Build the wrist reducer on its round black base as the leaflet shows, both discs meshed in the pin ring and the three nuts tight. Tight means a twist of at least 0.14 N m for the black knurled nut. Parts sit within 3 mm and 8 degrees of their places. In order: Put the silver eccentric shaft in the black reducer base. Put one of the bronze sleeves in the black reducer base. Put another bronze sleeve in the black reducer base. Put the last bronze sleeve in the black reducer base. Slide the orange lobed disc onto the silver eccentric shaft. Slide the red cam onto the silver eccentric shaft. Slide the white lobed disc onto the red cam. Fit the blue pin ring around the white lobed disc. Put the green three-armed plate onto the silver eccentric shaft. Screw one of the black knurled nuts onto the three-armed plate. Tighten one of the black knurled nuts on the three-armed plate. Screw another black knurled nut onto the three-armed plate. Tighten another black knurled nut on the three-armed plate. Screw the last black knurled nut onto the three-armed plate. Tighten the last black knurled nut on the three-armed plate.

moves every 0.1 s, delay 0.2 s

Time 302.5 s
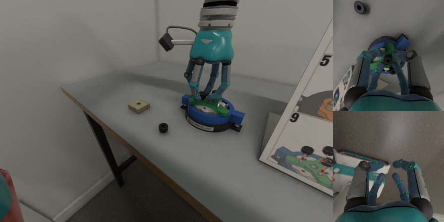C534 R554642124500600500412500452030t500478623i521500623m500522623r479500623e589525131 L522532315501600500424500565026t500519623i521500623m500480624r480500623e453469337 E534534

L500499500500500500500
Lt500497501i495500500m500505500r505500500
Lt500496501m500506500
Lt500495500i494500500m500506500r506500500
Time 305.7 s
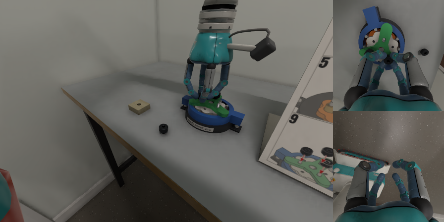C534 R554642124500600500412500452030t500478623i521500623m500522623r479500623e589525132 L522533315501600500476500403014t500514623i514500623m500487623r487500623e453468337 E534534

L501498500500560500500
L501498500500560500500
L501498500500558499500
L501498500500555499500
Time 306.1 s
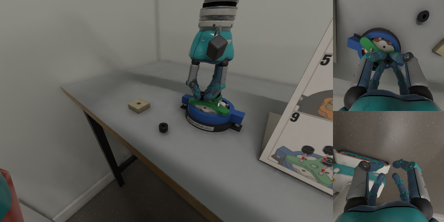C534 R554641124500600500412500452030t500478623i521500623m500522623r479500623e589525131 L522532315501600500409501458014t500514623i514500623m500487623r487500623e454467337 E534534

L501498500500534500500
L500498500500512500500
hold
Lt500489494i485500492m500516491r515500492
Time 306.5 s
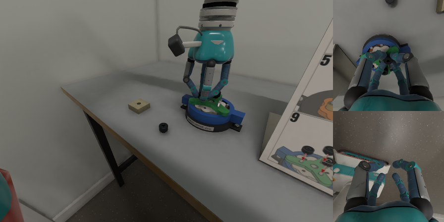C534 R554641124500600500412500452030t500478623i521500623m500522623r479500623e589525131 L522533315501600500402501520014t500514623i515500623m500487623r487500623e454467337 E534534

L500498500500499500500t500493497i490500496m500510495r509500496
L500498500500494500500t500498499i497500499m500504499r503500499
L500498500500486500500t500501500i501500500m500499500r499500500
L500498499500468500500t500502500i501500500m500498500r498500500
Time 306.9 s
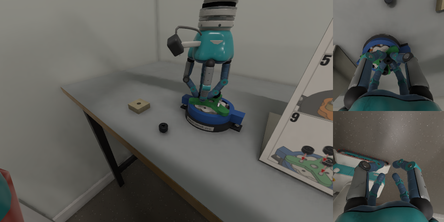C534 R554641124500600500412500452030t500478623i521500623m500522623r479500623e589525131 L522532315501600500402501519014t500514623i515500623m500486624r487500623e453467337 E534534

L500497499500451500500t500503499i502500499m500497499r497500499e500497500
L500497499500444500500t500504499i503500499m500496499r496500499
L500497500500443500500t500504500m500495500r496500500
L500498500500443500500t500502500
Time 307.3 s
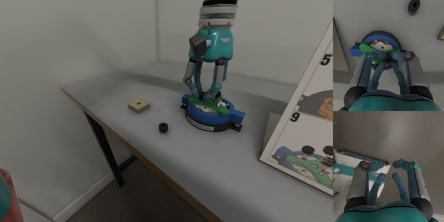C534 R554641124500600500412500452030t500478623i521500623m500522623r479500623e589525131 L522532315501600500407501464020t500518623i517500623m500484623r484500623e453466337 E534534

L499499500500442500500m500498500r498500500
L499499499500442500500
L500498500500443500500r499500500
L500498500500443500500e500499500
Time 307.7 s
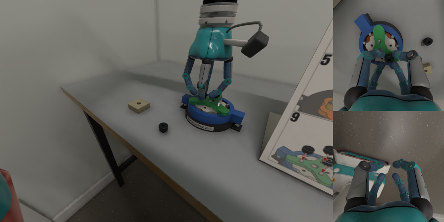C534 R554641124500600500412500452030t500478623i521500623m500522623r479500623e589525131 L522531315501600500469501405027t500520623i520500623m500480623r481500623e453467337 E534534

L500499500500441500500
L500499499500442500500
L500499499500443500500
L500499500500442500500
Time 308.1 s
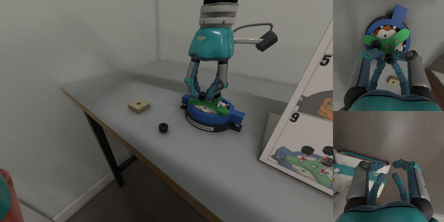C534 R554642124500600500412500452030t500478623i521500623m500522623r479500623e589525131 L522531315501600501553500415027t500520623i520500623m500480623r480500623e454467337 E534534

L499499500500442500500e500497500
L499499499500442500500
L500498499500443500500
L500499500500442500500
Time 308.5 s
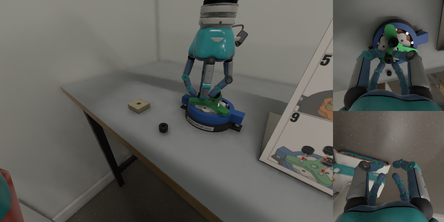C534 R554641124500600500412500452030t500478623i521500623m500522623r479500623e589525131 L522531315501600500599499487027t500520623i520500623m500480623r480500623e454467337 E534534

L500499500500442500500
L500499500500442500500
L500499500500442500500
L499499500500442500500
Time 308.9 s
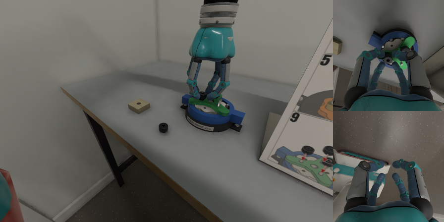C534 R554641124500600500412500452030t500478623i521500623m500522623r479500623e589525131 L523531315501600500573499568027t500520623i520500623m500480623r480500623e454467337 E534534

L499500499500442500500
L500500499500443500500
L500500500500443500500
L500500500500442500500e500499500
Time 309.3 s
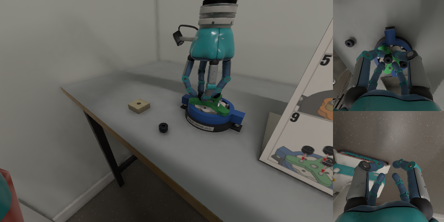C534 R554641124500600500412500452030t500478623i521500623m500522623r479500623e589525131 L522532315501600500493500600027t500520623i520500623m500480623r480500623e453468337 E534534

L500500500500446500500
L500500500500466500500
hold
hold
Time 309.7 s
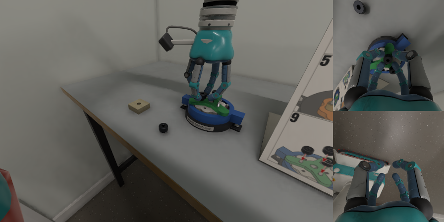C534 R554642124500600500412500452030t500478623i521500623m500522623r479500623e589525131 L523532315501600500423501564027t500520623i520500623m500480623r480500623e453468337 E534534

hold
Lt500495500i496500500m500505500r504500500
hold
Lt500495500i495500500m500505500r505500500
Lt500495500i497500500m500505500r505500500
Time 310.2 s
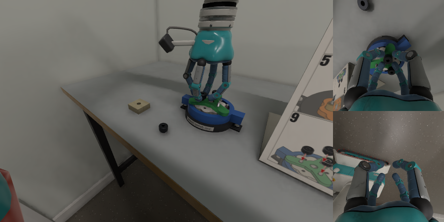C534 R554642124500600500412500452030t500478623i521500623m500522623r479500623e589525131 L522532315501600500421501561025t500519623i519500623m500481623r481500623e453468337 E534534

Lt500497500i501500500m500505500r505500500
Lt500501500i501500500m500501500r505500500
Lt500496498i494500497m500506497r504500498
Lt500491495i487500494m500512493r510500494
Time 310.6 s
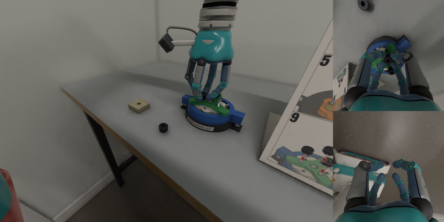C534 R554642124500600500412500452030t500478623i521500623m500522623r479500623e589525131 L522532315501600500421501561016t500515624i518500624m500485624r486500624e453468337 E534534

Lt500489495i485500493m500514492r512500493
hold
L500498499500513500500i487500494
L500498499500537500500
L500498499500553500500
L500498500500557500500
